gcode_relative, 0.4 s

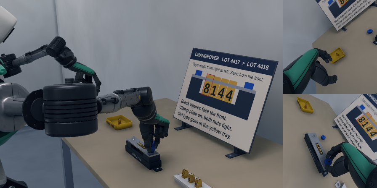R 497 -205 68, 0 1 -100, 82 57 1, 18, tips 13 30 124, 25 62 125, 7 63 125, -10 41 57, -22 41 52. L 437 184 165, 0 -1 -100, -100 -1 0, 51, tips 15 -14 124, 23 -80 126, 6 -79 125, -10 -40 66, -21 -39 59. Base. Camera 12 -1054 511, 46 85 -27, 88 -48 -4

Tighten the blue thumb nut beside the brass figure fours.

T1 G91 G1 X0.1 Y-0.3 Z-0.4 A0.3 B0.5 C-40.3 S2.5
T1 M100 (ring) 0.1 1.7 -0.7
T2 G91 G1 X0.0 Y0.0 Z0.0 A0.0 B0.0 C0.0 S50.8
